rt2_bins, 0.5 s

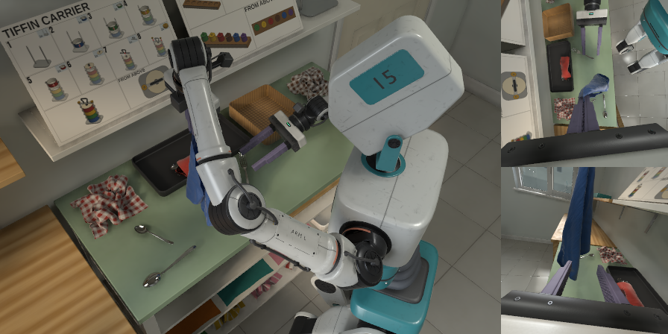R 440 -57 984, 52 77 -37, 84 -54 6, 62. L 501 122 1232, 17 -22 -96, -91 33 -24, 2. Base. Camera 51 764 1942, 29 -61 -74, -90 -43 0

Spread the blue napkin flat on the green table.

0 128 128 128 128 128 128 132 129 127 128 122 138 166 249 128 128 128
